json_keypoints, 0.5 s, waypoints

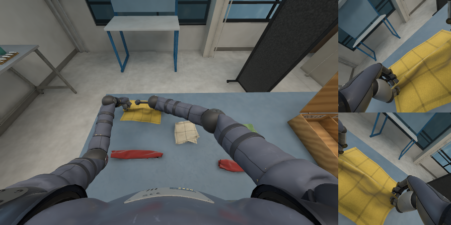R 621 87 66, 0 0 -100, 100 -4 0, 0, tips 17 44 122, 22 58 125, 4 58 125, -13 53 122, -28 55 109. L 641 309 46, 0 0 -100, -100 9 0, 9, tips 15 -36 123, 21 -60 125, 4 -61 125, -13 -61 122, -28 -62 109. Base. Head 0 54. Camera 123 0 715, 58 0 -81, 0 -100 0
{"right": {"points": [621.3, 87.2, 186.0, 611.4, 87.3, 66.0, 631.4, 86.6, 66.1], "thumb": [16.5, 43.5, 122.0], "index": [21.5, 57.7, 125.1], "middle": [4.5, 57.5, 124.7], "ring": [-12.8, 52.9, 121.9], "little": [-27.7, 54.8, 109.4]}, "left": {"points": [640.9, 308.1, 166.4, 626.8, 309.9, 46.4, 656.1, 307.1, 46.5], "thumb": [15.3, -36.1, 123.1], "index": [21.0, -59.7, 124.8], "middle": [4.2, -61.4, 124.8], "ring": [-12.8, -60.9, 121.6], "little": [-27.8, -61.7, 109.2]}, "base": [0.0, 0.0, 0.000], "head": [0.000, 0.948]}

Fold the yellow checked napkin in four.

{"right": {"points": [621.4, 87.2, 186.0, 611.5, 87.4, 66.0, 631.5, 86.6, 66.0], "thumb": [16.5, 51.5, 119.0], "index": [20.7, 50.5, 122.6], "middle": [4.7, 55.4, 123.5]}, "left": {"points": [640.6, 308.3, 132.6, 617.4, 311.4, 12.2, 668.1, 305.8, 13.1], "thumb": [14.7, -23.9, 124.2], "index": [20.9, -70.3, 125.2], "middle": [4.1, -69.7, 125.3], "ring": [-12.8, -71.1, 121.6], "little": [-27.5, -72.1, 109.3]}, "base": [0.1, 0.0, 0.000], "head": [-0.002, 0.948]}
